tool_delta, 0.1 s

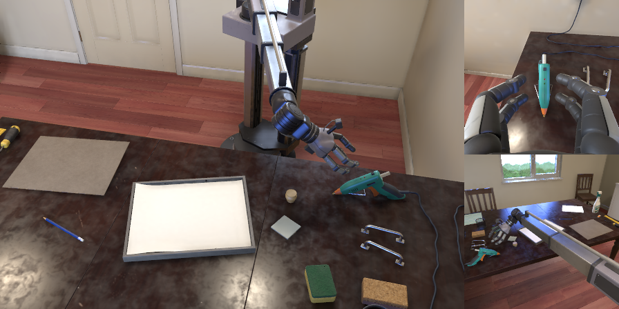R 351 871 972, 80 60 -4, -6 0 -100, 47, tips 18 -32 146, 18 32 147, -18 32 147, -18 -32 147. Camera 1025, 0 66 75, 100 1 0

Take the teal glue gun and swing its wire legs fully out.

R480500515500502500499t500500500i500500500m500500500r500500500
